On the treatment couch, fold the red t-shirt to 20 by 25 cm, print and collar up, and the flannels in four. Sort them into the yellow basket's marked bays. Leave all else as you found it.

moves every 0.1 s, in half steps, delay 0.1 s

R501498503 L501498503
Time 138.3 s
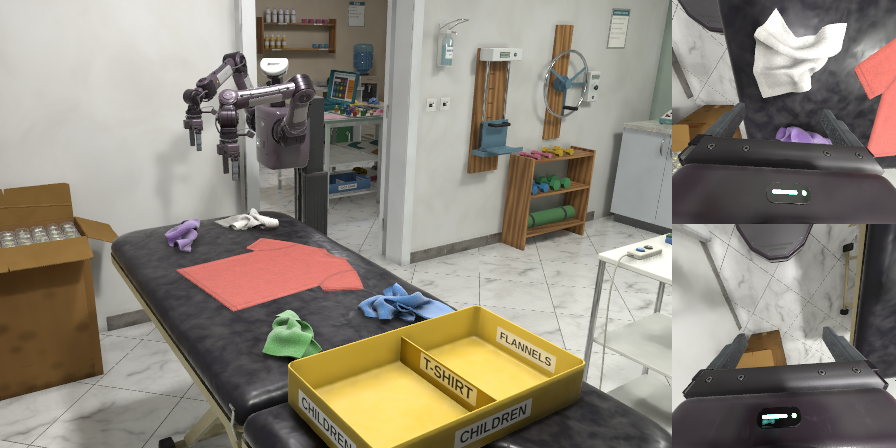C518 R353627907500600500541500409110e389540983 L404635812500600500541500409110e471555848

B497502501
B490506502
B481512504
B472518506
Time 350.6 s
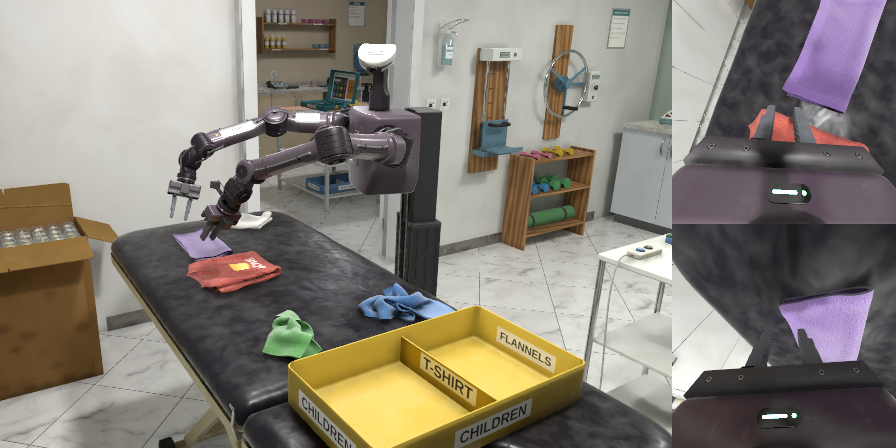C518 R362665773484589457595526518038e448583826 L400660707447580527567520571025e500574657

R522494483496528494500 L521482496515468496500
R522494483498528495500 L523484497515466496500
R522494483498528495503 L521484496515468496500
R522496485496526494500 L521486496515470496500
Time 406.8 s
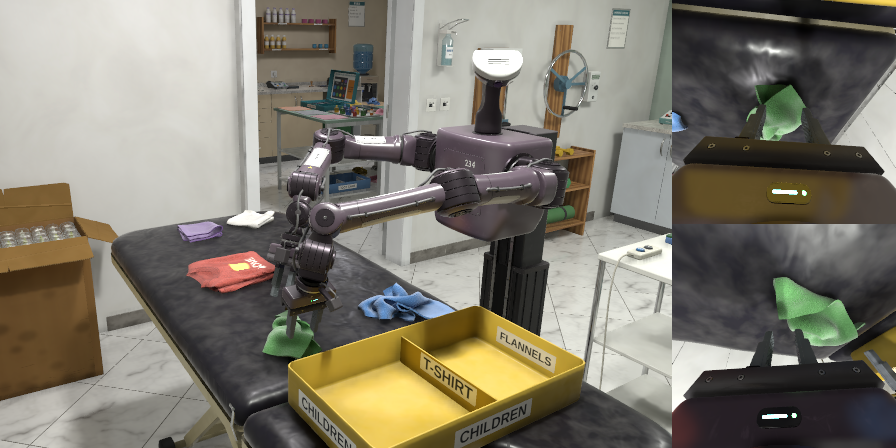C518 R465664604479590463582496443030e497583700 L480664560485595526413500450050e564582565

R500502504490496467497 L505508504500508500500
R500504504488496467500 L506510502500506500500
R501502503488496467500 L506512502500504500504
R500504504490498467500 L506512502
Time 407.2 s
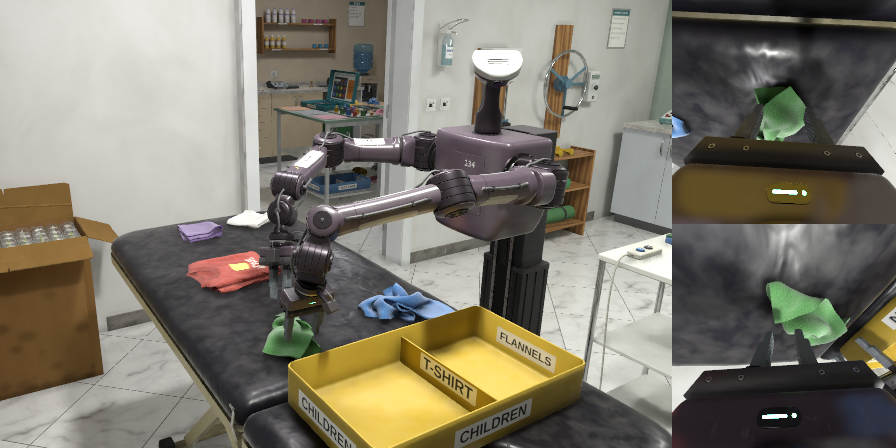C518 R464664604501590456580473446030e496586701 L479666560487596526411500454058e562583568

R500504504490498467500 L504512502500502500500
R500510504488496467500 L506516502
R498514506489496469500 L506516502
R498520506491498470500 L504516500
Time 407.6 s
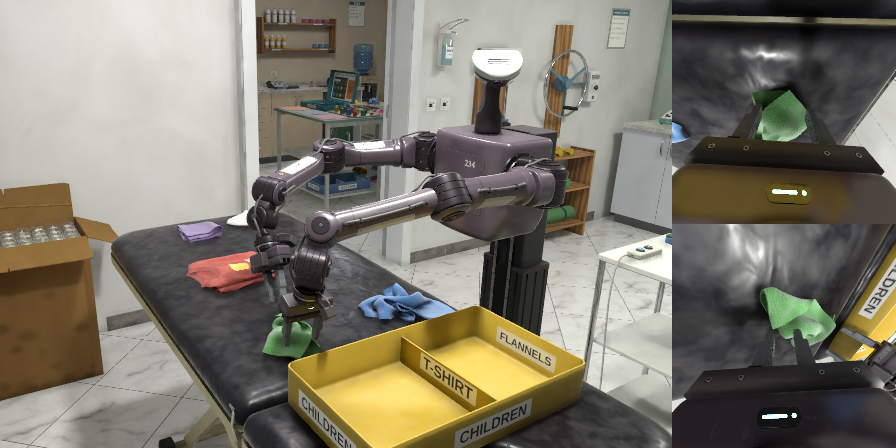C518 R463666605525582449571449452027e497590697 L479670560487596526410500456062e560586570

R498518504493498475497e516516428 L504514500
R500514504495498482500e516516437 L506512502
R500506504496498489500 L507506503
hold
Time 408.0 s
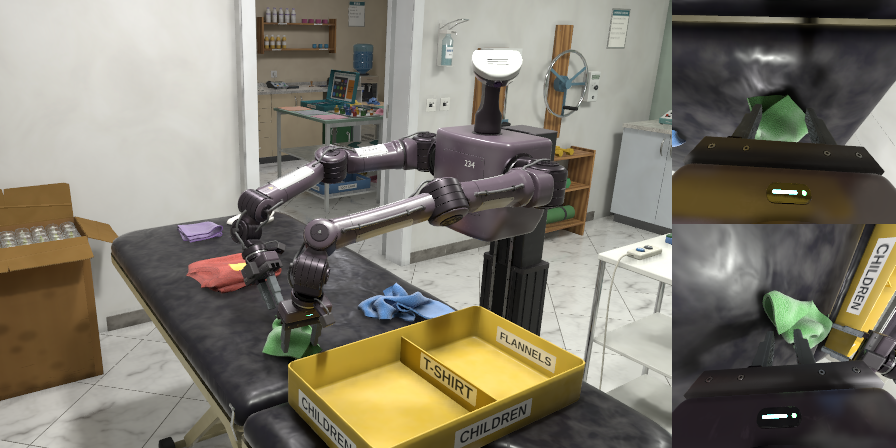C518 R462670606541573445561434456027e499594685 L478673559487596526410500456062e560589572

hold
hold
hold
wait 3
R509498504 L512500503
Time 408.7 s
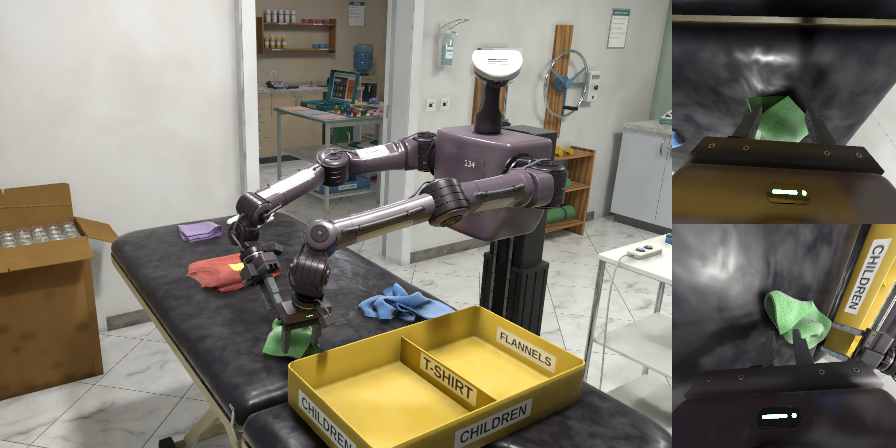C518 R461671606542572445560432457024e500595682 L478674560487596526410500456062e560589572

R511498505 L514500504
hold
hold
R506498501
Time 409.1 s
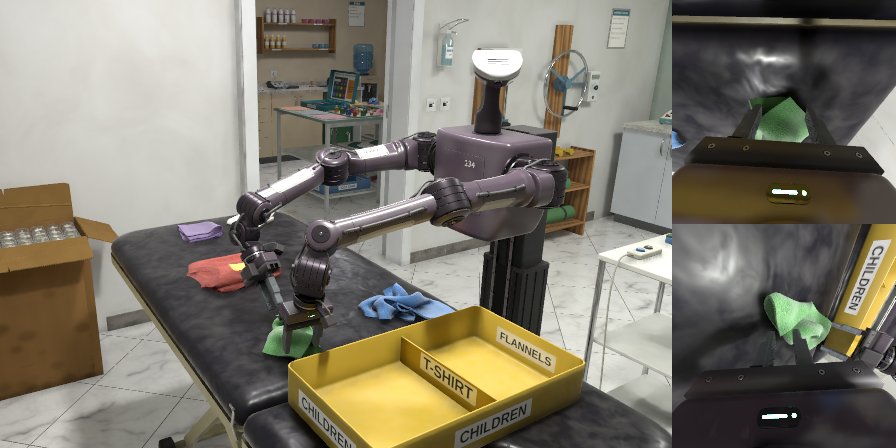C518 R462671607542572445560432457024e499595684 L479674560487596526410500456062e560589571

hold
R509500499 L508500501
R513506495 L506508502
R517512492 L504514502
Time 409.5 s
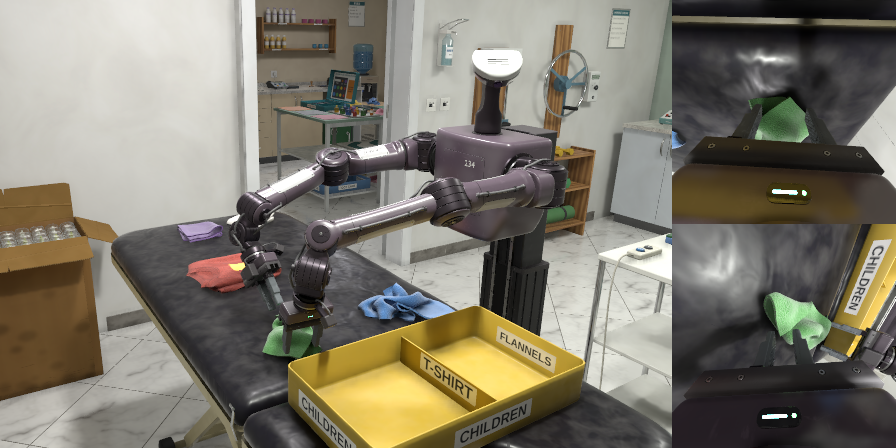C518 R462671606542572445560432457024e499595683 L479674560487596526410500456062e560589571

R517514490 L504516502
R517514490498502499500 L506518502
R517512490 L506516502
R516510494 L506514502
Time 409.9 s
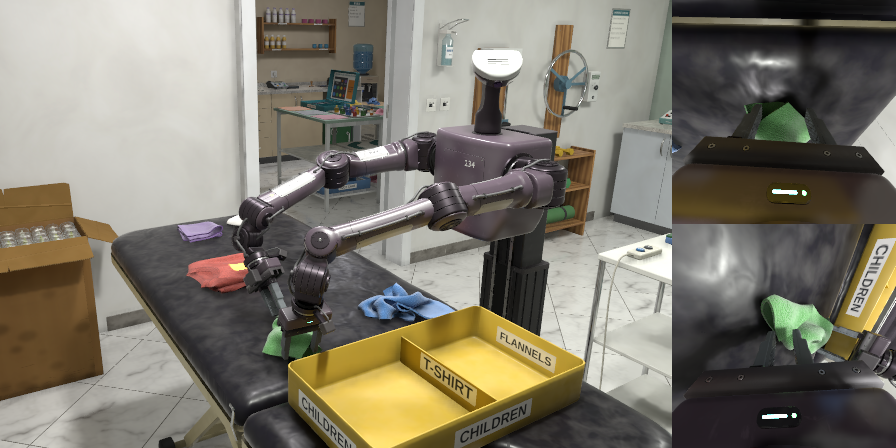C518 R465674604542571444559432457024e500597683 L478678560487596526410500456062e559592573

R512504497
hold
hold
R506498502
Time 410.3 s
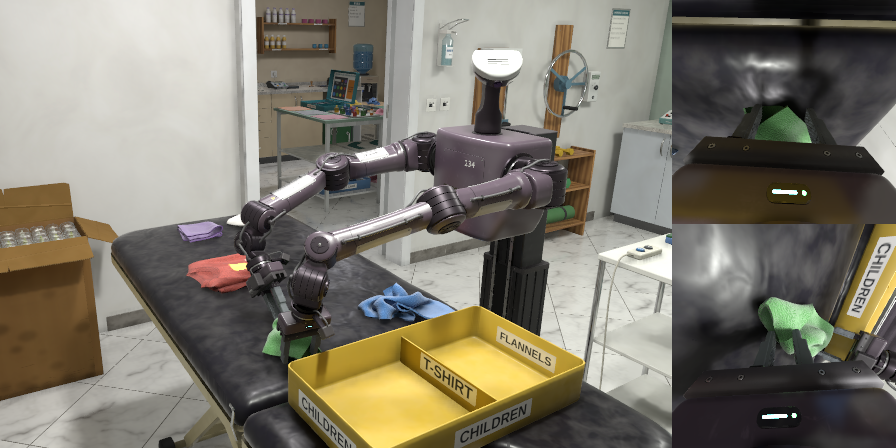C518 R466676602542571444559431457024e500598683 L478680560487596526410500456062e559594574

L508498501502498501482
hold
L507498503500500500500
hold
R506498502
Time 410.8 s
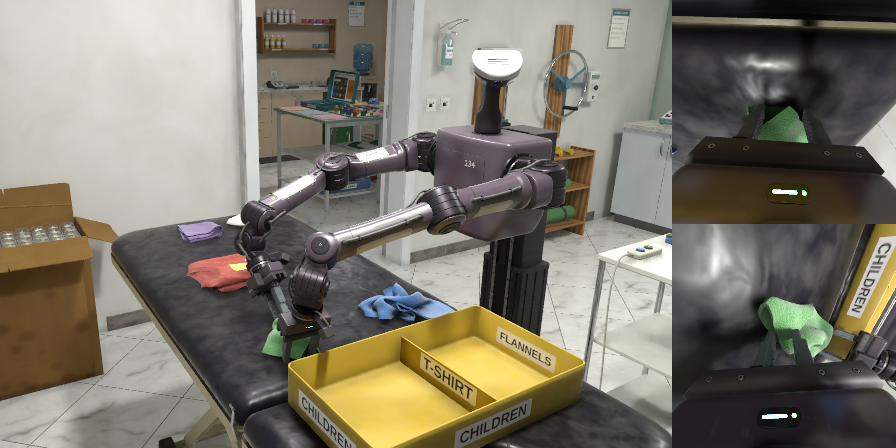C518 R466676602542571444559432457024e500598683 L478680559487595527411501455047e559595574

hold
hold
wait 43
R506498502501500498496 L508496501499500502490
L508496501499500502490
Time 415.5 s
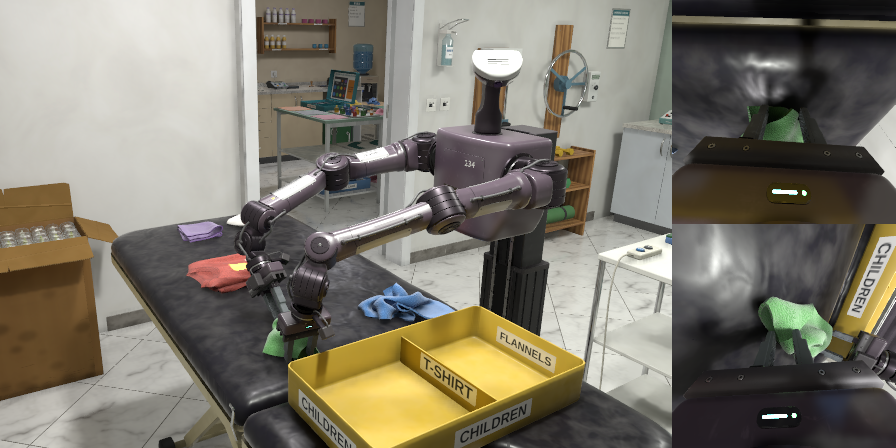C518 R466676602542571444559431457024e500598683 L478680560487596527411501455044e559595575

L508498501500500500490
hold
L509498504500500500490
L509496504500500500492
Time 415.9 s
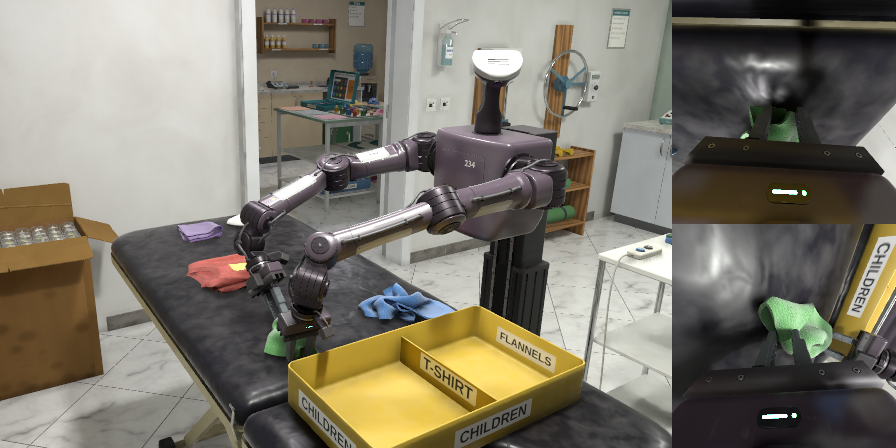C518 R466676602543571444558431457020e500598682 L478680559487596527410500456034e559595575

L508496501
hold
hold
hold
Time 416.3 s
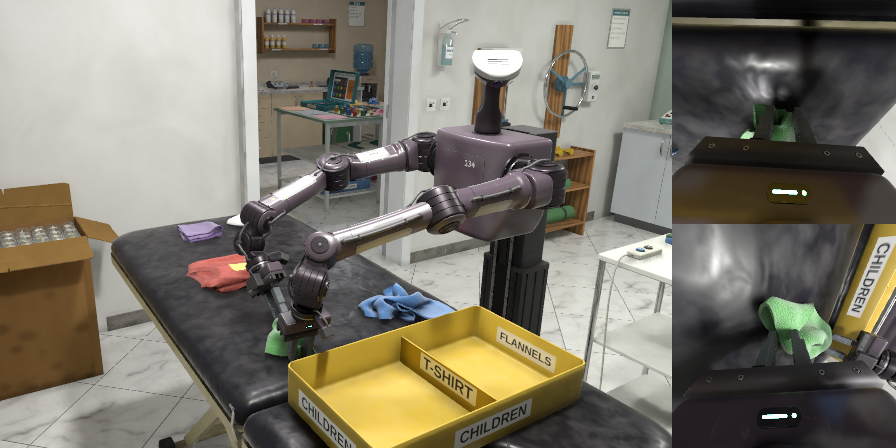C518 R466676602543571444558431457020e500598682 L478680559487596527410501456026e559594575

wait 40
R506498502499500502480 L507498503499498502490
L507498503499500502490
L508498501500500500490
hold
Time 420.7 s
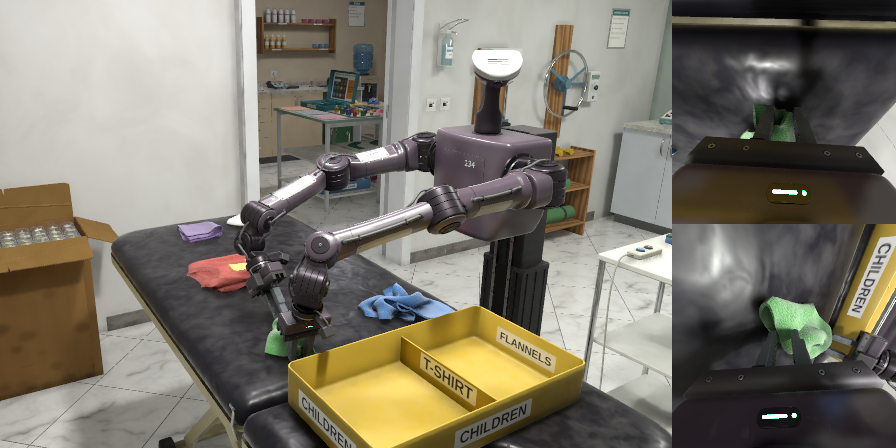C518 R466676602542571444559431457020e500598682 L478680559487596526410500456023e559594574

L509498504500500500492
L509496504500500500492
L508496501500500500492
hold
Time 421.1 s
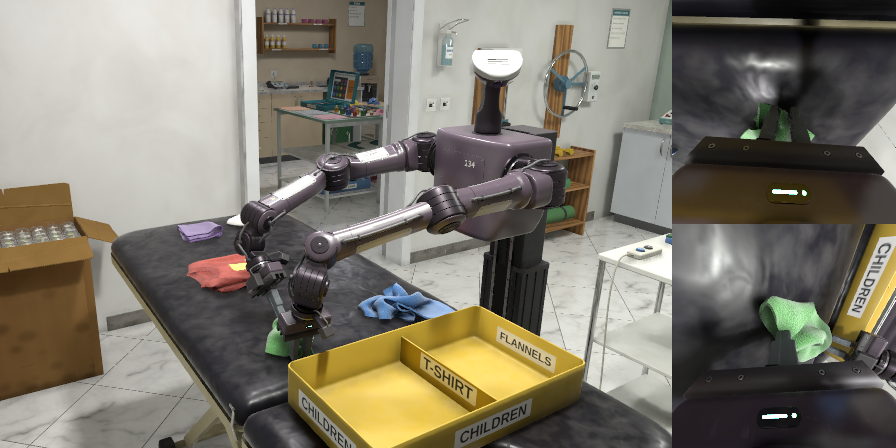C518 R466676602542571444559431457000e500598682 L478680560487596526410500456016e559594574

hold
hold
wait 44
R504486506500500500510
R500478511500500500514
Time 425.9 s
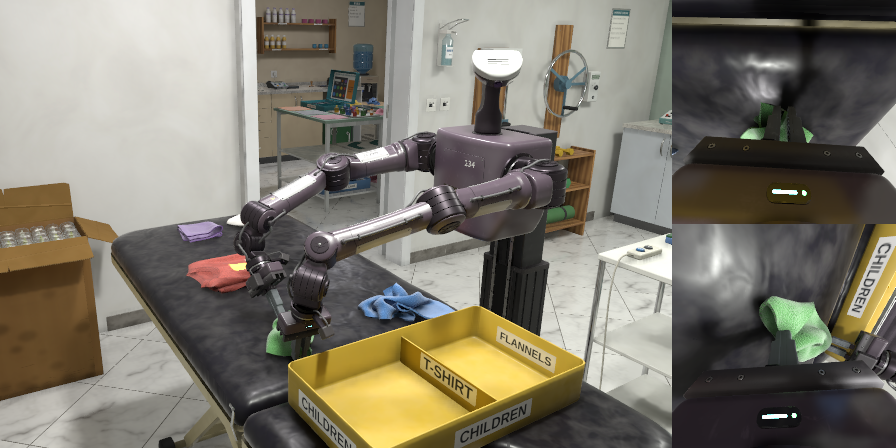C518 R466676602542571444559431457000e500598682 L478680560488596526410501456008e559594575

R498482514501500498500
R498494514500500496530
R495504511497496488500
R495510511496494483500
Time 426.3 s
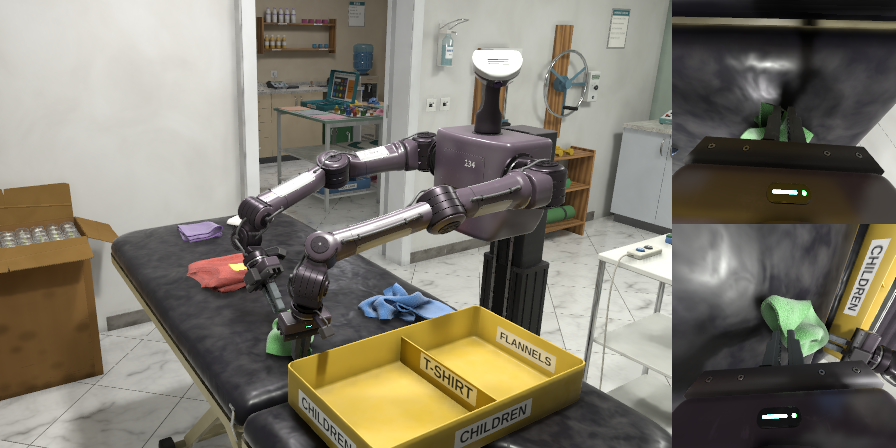C518 R464673605545569444557429458016e500597682 L478680560487596526410500456008e559594575

R502502505498494490500
hold
hold
hold
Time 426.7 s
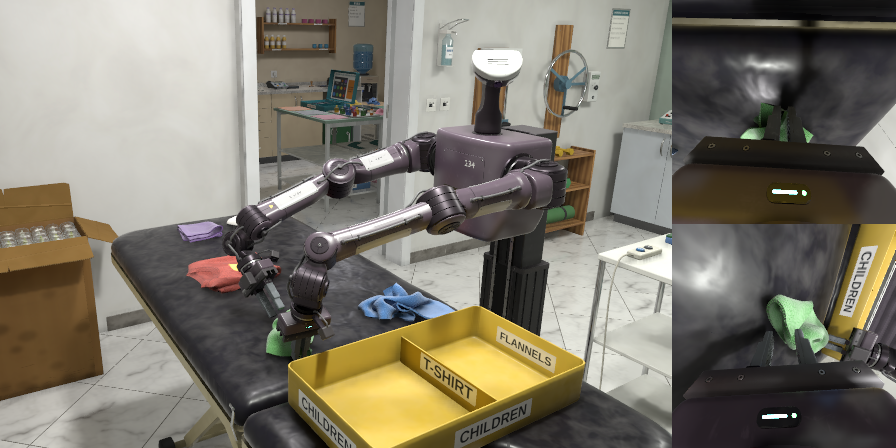C518 R463675606551566445554425461030e504601674 L478680559488596526410501456008e559594575

hold
hold
R514498497
R522496494498500499500
R527494494
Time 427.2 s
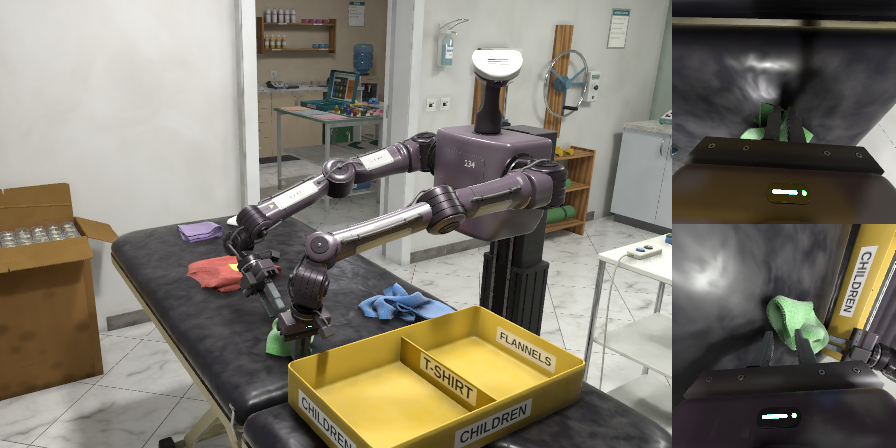C518 R463675605551566444554425461030e504601674 L478680559488596526410501456008e559594575

R527494494
R525496491
R525496493e502504490
R519496497e506506487
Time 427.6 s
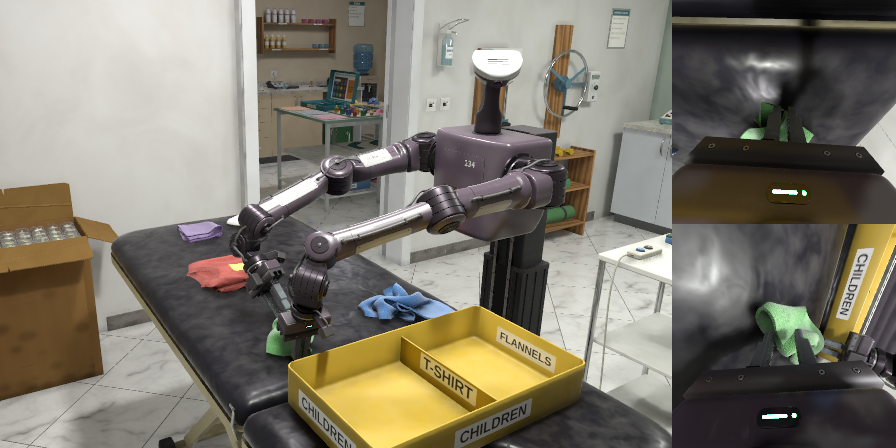C518 R468674603551565444553425461030e502600676 L478680560487596526410500456008e559594575

Re505504489
hold
hold
R512500498
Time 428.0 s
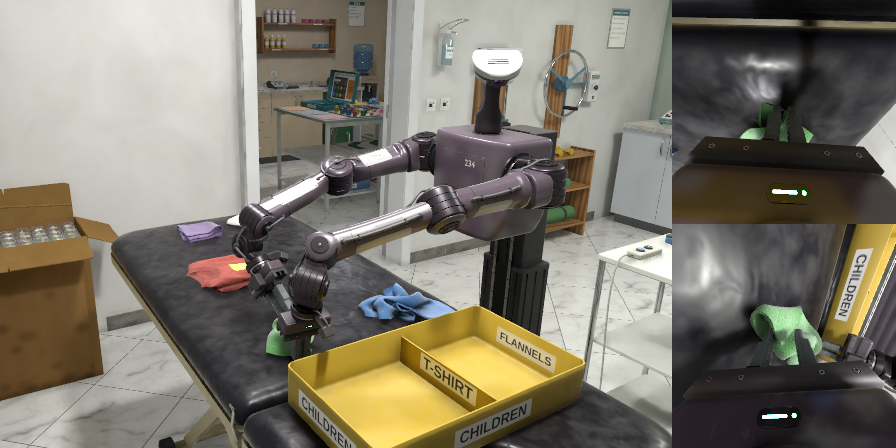C518 R469674602551565444553425461030e503600676 L478680559487596526410500456008e559594575

R516502494
R518504493
R518506495
hold
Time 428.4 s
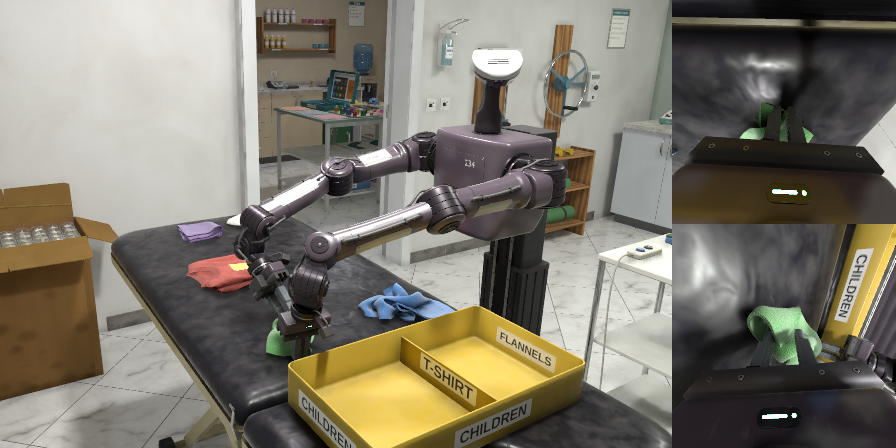C518 R471675601551565444553425461030e503600676 L478680559487596526410501456008e559594575

R508498501
hold
hold
R506498502500500500492
hold
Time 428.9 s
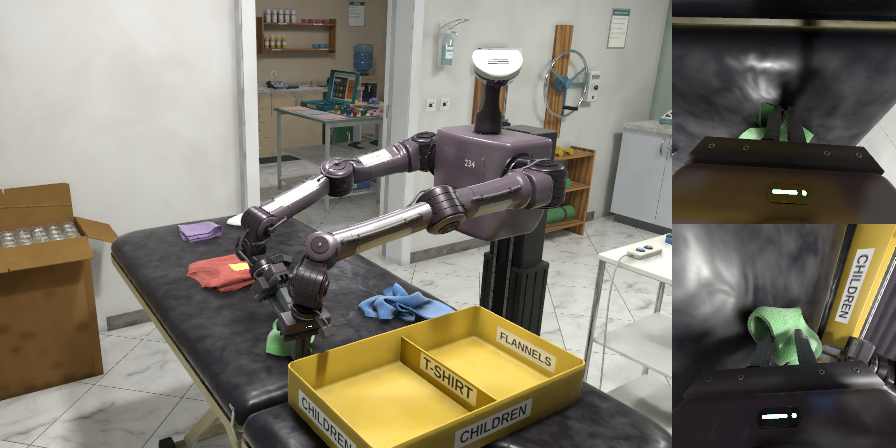C518 R472675600551565444553425461030e503601676 L478680560487596526410501456008e559594575

hold
hold
hold
hold
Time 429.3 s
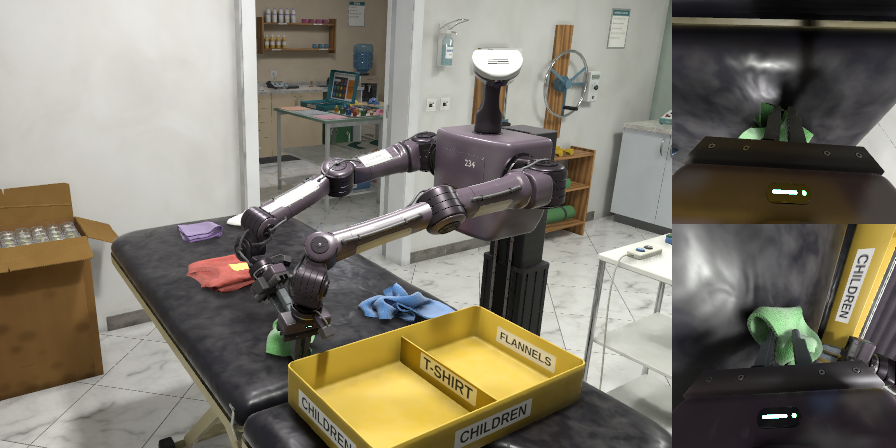C518 R471676600551565444553425461022e503601675 L478680559487596526410500456008e559594575

R507498503500500500492
R506500502
R505504504500500500493
R504506506500500500493
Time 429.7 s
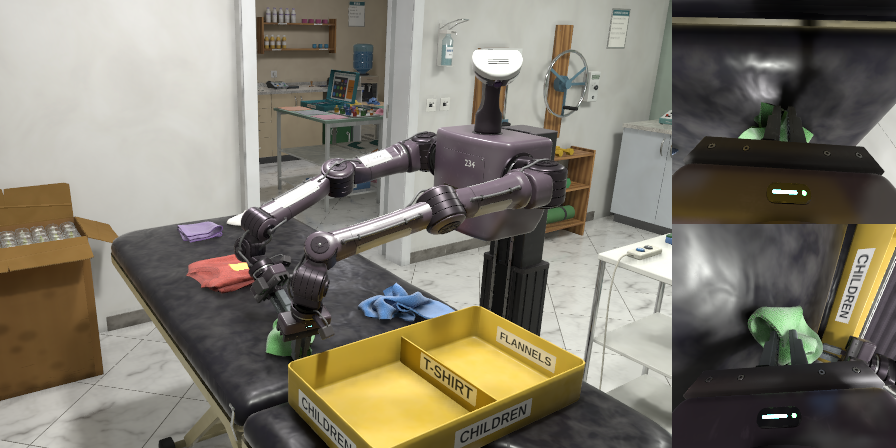C518 R471676600552565444553425461008e503601675 L478680560487596526410500456008e559594575

R502506505500502500495
R502504505
R502502505500500500500
hold
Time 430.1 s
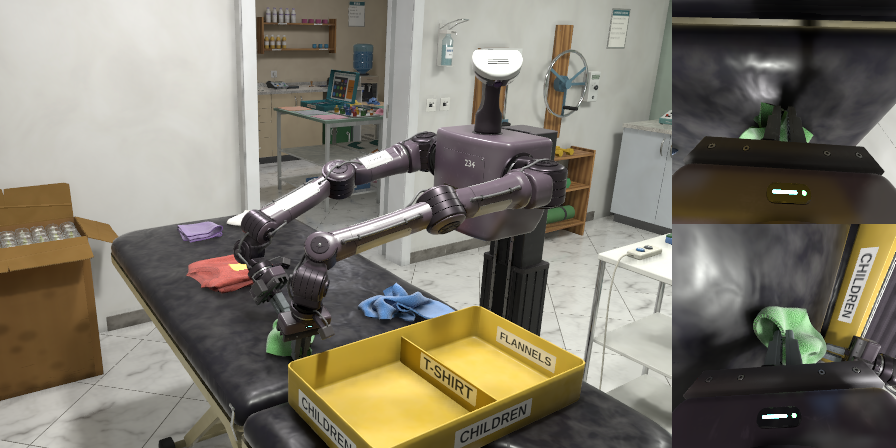C518 R470678601552565444553424461003e504602674 L478680559487596526410500456008e559594575

hold
hold
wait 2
R506482507 L507482503
R505464509 L507464503
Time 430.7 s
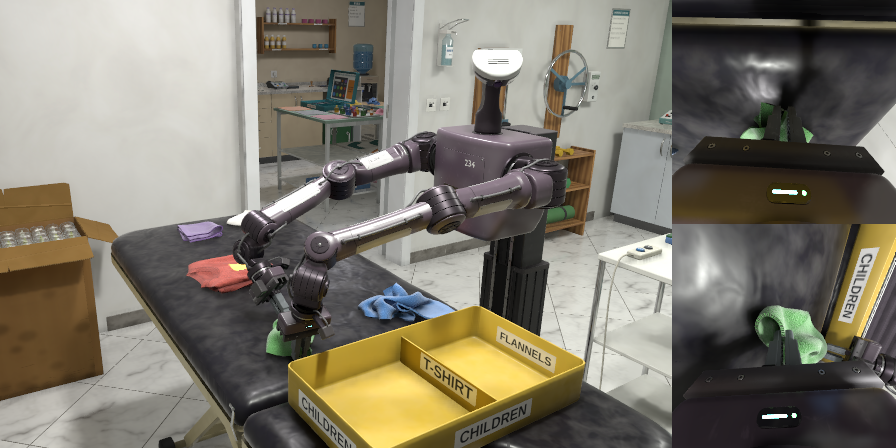C518 R470678601552565444553424461003e504602674 L478680559487596526410500456008e559594575

R502452510499500502500 L508452501499498502500
R502452510499498502500 L510452502
R502454510499496506500 L510454502501500503500
R503460508500494511500 L510460502500500504500
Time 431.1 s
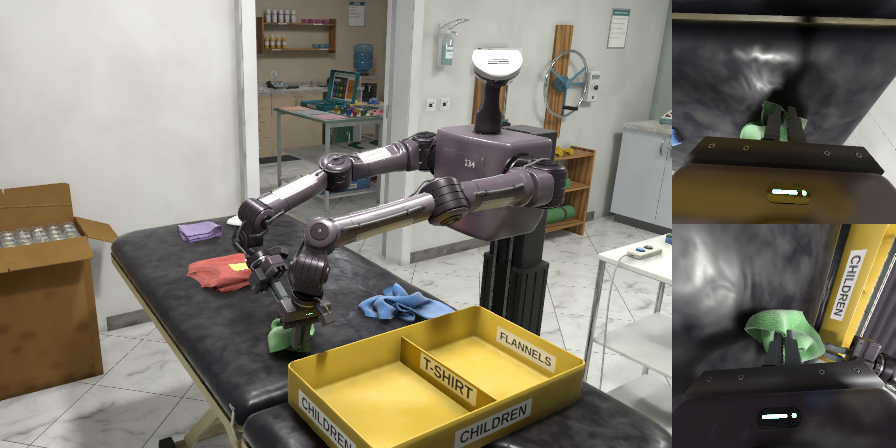C518 R469669602551565444554425462003e502597677 L478671559487596526411500455008e560588572

R501464507500492515500 L510464502498498506500
R503466508499490517500 L512466503498498506500
R501470509498488521500 L513466501497498507500
R499472508498486525500 L513470501498498510500
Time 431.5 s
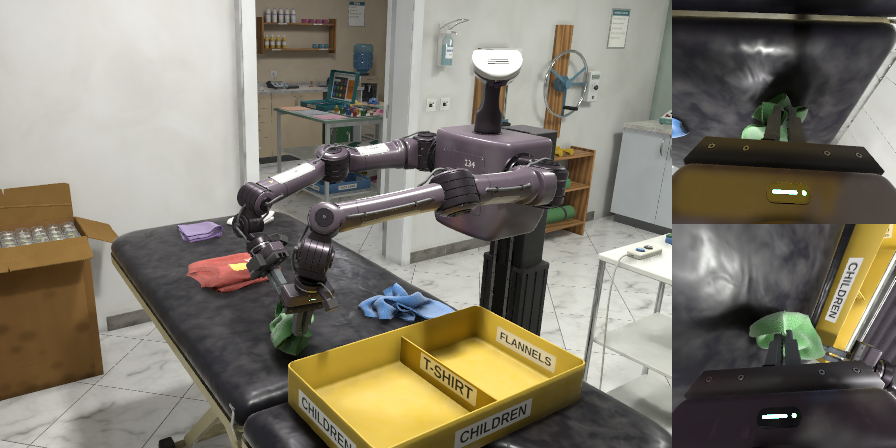C518 R468661604547570447564431466003e499591683 L479663559483595525411496454008e564581564

R501474507497484527500 L510472502498498510500
R499474506498484530500 L508472501496498509500
R498476506497484532500 L508470501495498511500
R495474507497482532500 L508472501497498512500
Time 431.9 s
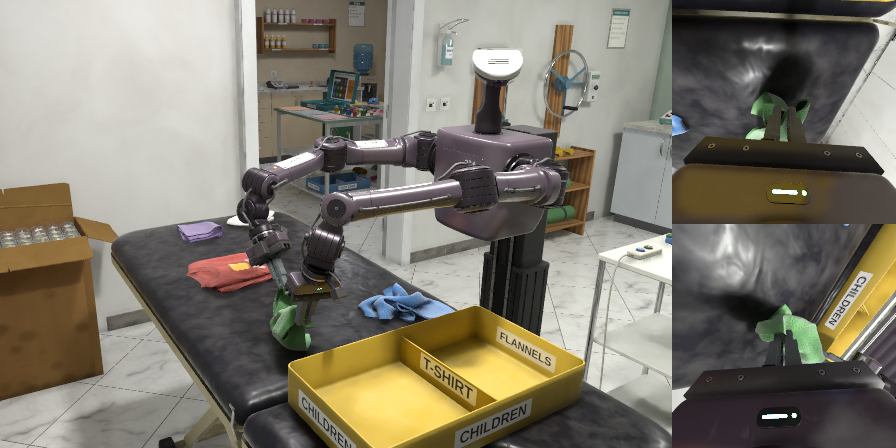C518 R467656605538578450580445475003e498586691 L480657559476594522412488453008e572577555

R495474507497482532500 L509472499497498512500
R496474505497482532500 L509470499495498511500
R496472505497482532500 L508470501495498511500
R494470504498482530500 L508468501497498512500
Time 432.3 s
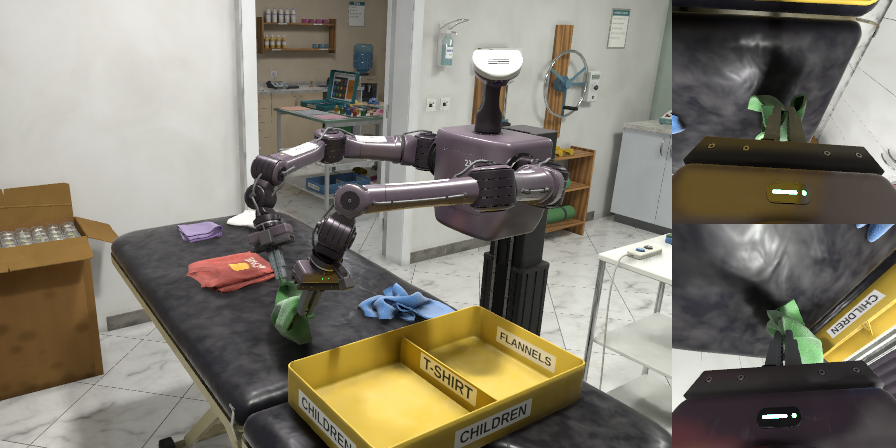C518 R465650606525585453593466488003e497581697 L481651559467593518415479452008e580575548

R493468506496484529500 L506466501497498512500
R495466507497486527500 L506464501496498509500
R495462507498486525500 L506462501497498507500
R494460504498486525500e506468507 L506458501496498509500
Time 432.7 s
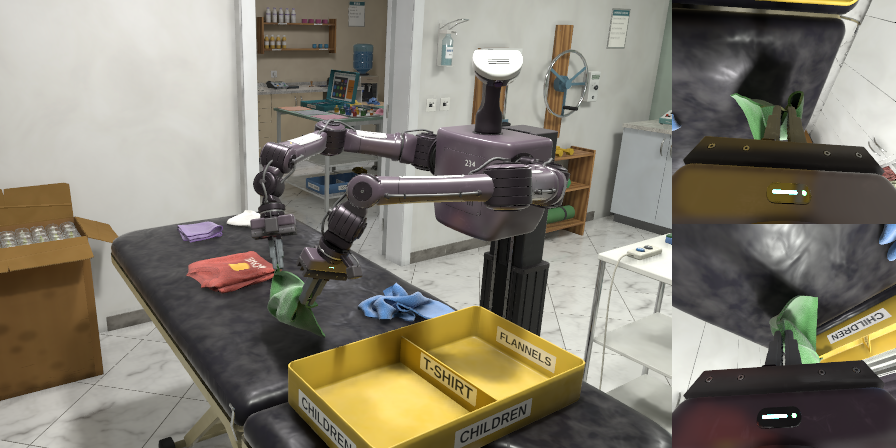C518 R463643607512588453599487500003e497576703 L482644559459590515417471452008e586573544

R493460506498486525500e506470507 L507456499496498509500
R495456507498486525500 L508456501499498508500
R495456507499486523500 L506454501498498510500
R493454506499486523500 L506454501496500509500e514482497
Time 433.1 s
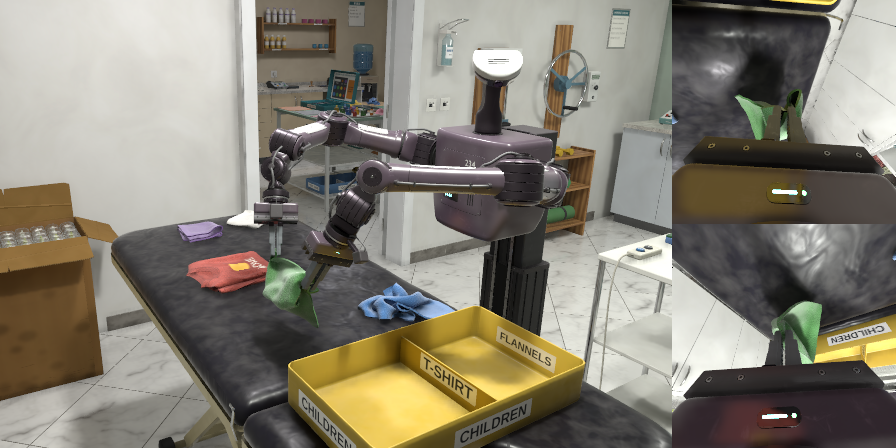C518 R462635607500588453599506511003e498570707 L483635559453588512420465451008e591570542

R493454506499486523500 L506454501496500509500
R496452505498486525500 L506452501497498507500
R494450504498488525500 L506450501497498507500
R493448506498488525500 L506448502496498509500
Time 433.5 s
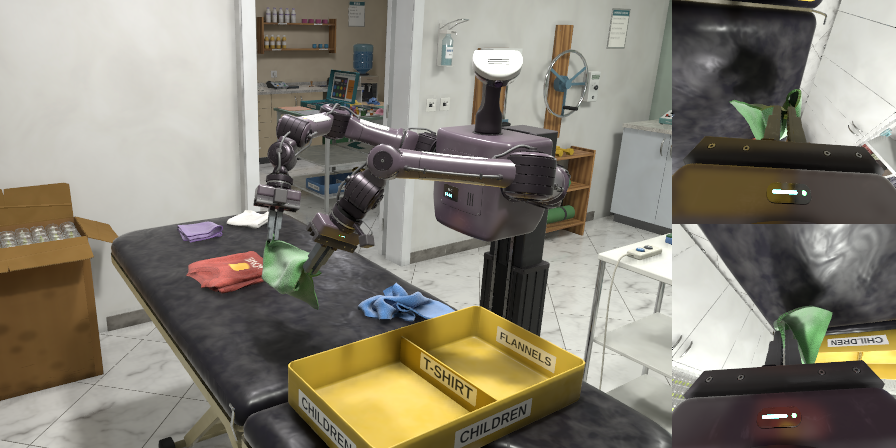C518 R460625608489586451595524521003e500565711 L484625559448585510423458451008e595566541

R495448507499486523500 L506448501496498509500
R495448507497486523500 L507448499497498507500
R494452504498488521500 L506452501499498508500
R494456504498490521500e508480506 L506456502499498508500
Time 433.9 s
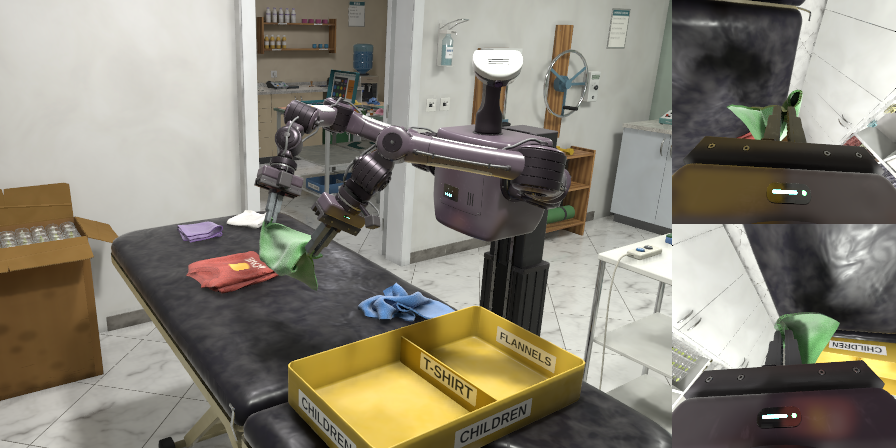C518 R458613609479583448586541530003e502562715 L485613559442581507427452452008e599563540

R497464503499492517500 L504464500498500506500
R498472504499494513500 L504472500498500504500
R501484503499496506500 L504486500
L502494501499500502500
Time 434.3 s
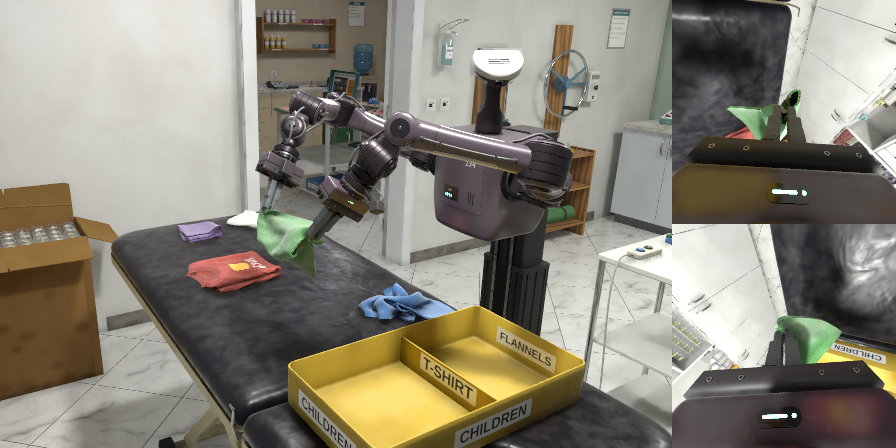C518 R457606610472579445578552535003e504558717 L486606559439579505429448452008e601561540

hold
hold
hold
hold
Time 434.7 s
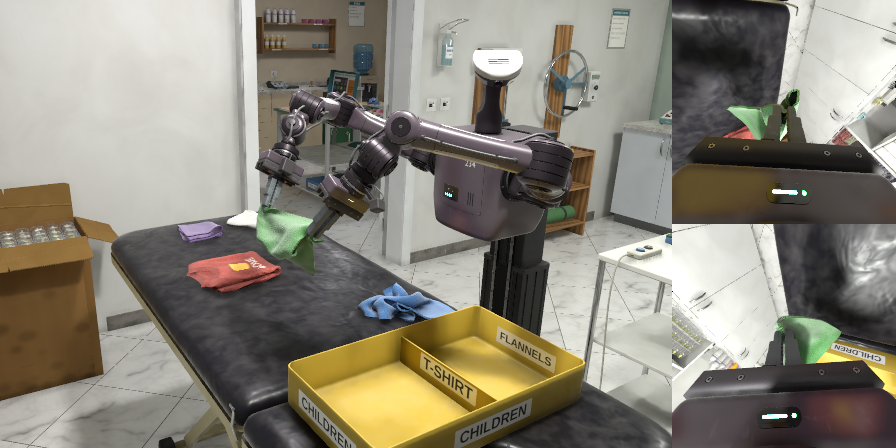C518 R457605610472579445578552535003e504558717 L485605559438578505430448452008e601561540

R501498503 L502500501
R499498502 L498500499
hold
L501498503
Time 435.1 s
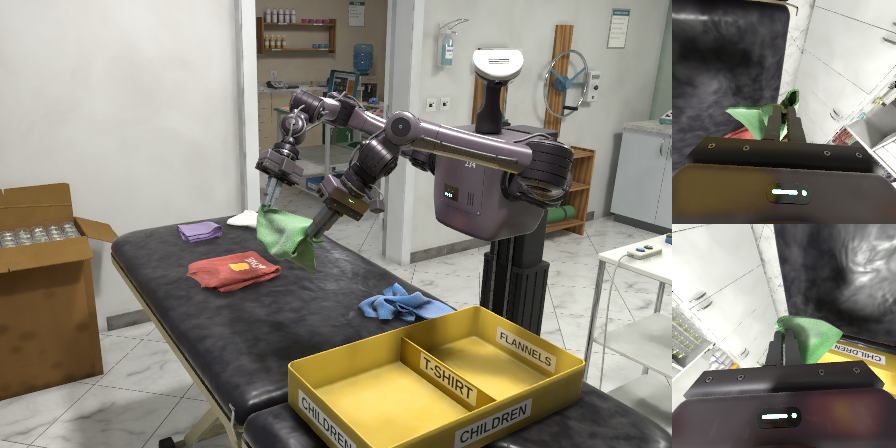C518 R457605610472579445578552535003e504558717 L485605558438578505430447452008e601561540

R502498501
hold
hold
hold
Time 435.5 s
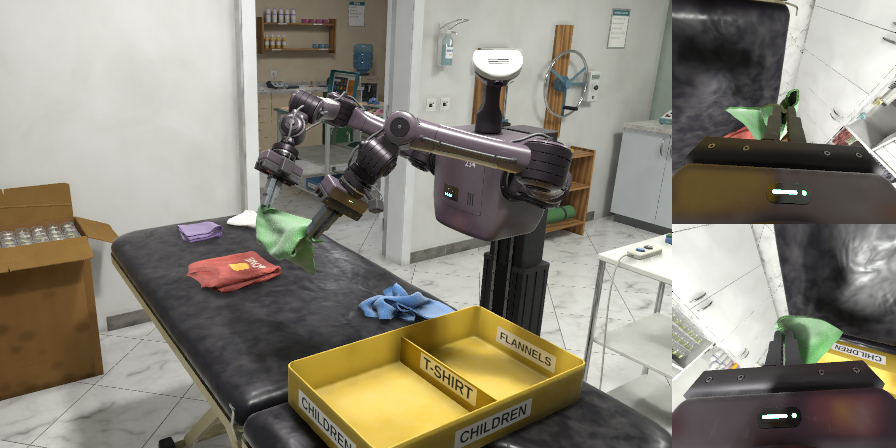C518 R456605610472579445578552535003e504558717 L485605559438578505430448452008e601561540

hold
hold
hold
L504498502500500500528
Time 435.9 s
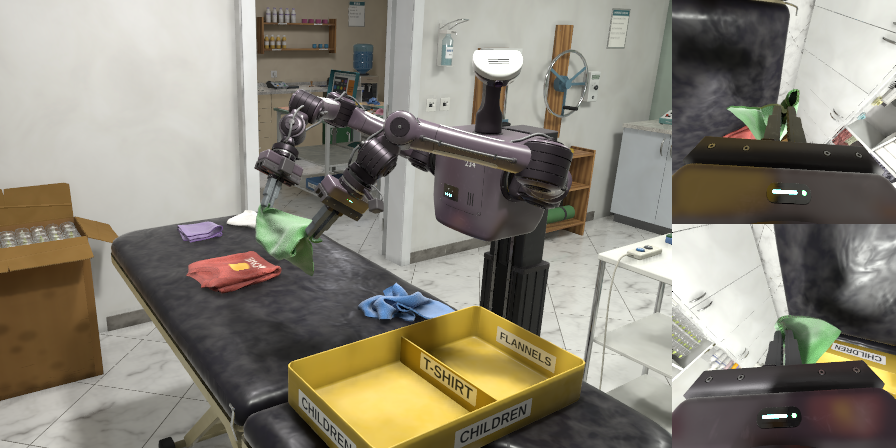C518 R456605610472579445578552535003e504558717 L485605559438578505430448452008e601561540

hold
L502498501
hold
hold
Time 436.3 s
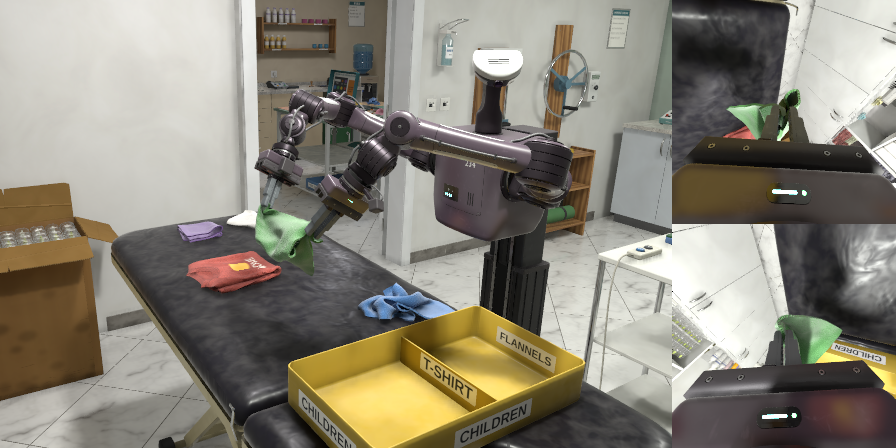C518 R456605610472579445578552535003e504558717 L485605559438578505430448452020e601561540

hold
hold
hold
hold
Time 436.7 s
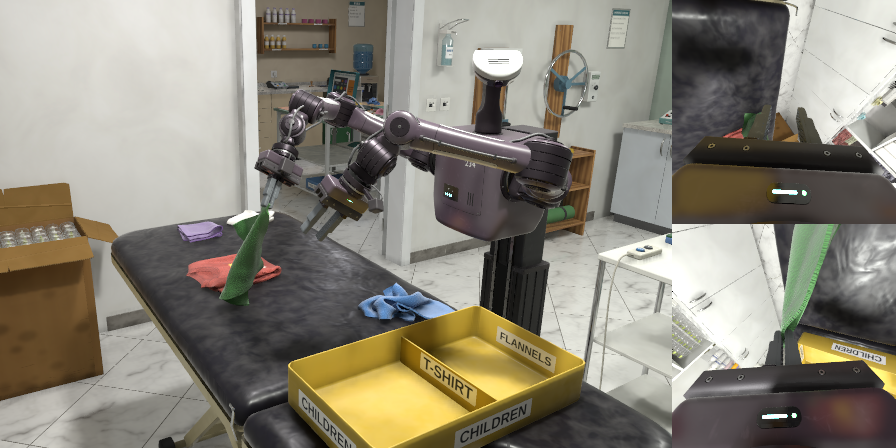C518 R456605610472579445578552535003e504558717 L485605559438578505430448452036e600561540

R514492502498494499500 L511498490506502501500e507496499
R526484500494486498500 L519496480513504499504e517504492
R537474501492480494500 L526494481520504500500
R541468500492478494500 L528502486524506500500
